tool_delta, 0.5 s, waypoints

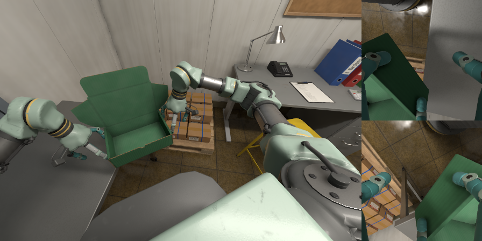R -36 475 413, -19 98 -9, -88 -21 -44, 103, tips 0 -59 146, 51 30 147, -52 30 147. L -336 474 263, 19 98 9, -87 21 -44, 104, tips 0 60 147, 52 -30 147, -52 -30 147. Base. Camera 647, 0 75 67, 100 0 0

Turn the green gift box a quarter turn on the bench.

R502510501500499500510t500500500i496524495m504512499 L502491501500500501512t500500500i497475496m506487500 B496513479
